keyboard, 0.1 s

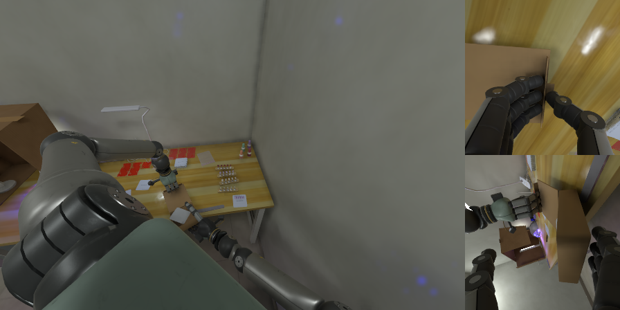R -193 712 328, -76 24 60, 9 96 -27, 126, tips 0 -75 145, 23 74 147, 0 74 147, -23 74 147. L -349 761 527, -3 100 7, -52 -8 85, 5, tips 0 14 145, 23 -9 147, 0 -8 147, -23 -6 147. Camera 1573, 0 69 72, 100 0 0

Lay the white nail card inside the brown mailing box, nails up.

L> x5 thumb 0 -1 0 ring 0 1 0
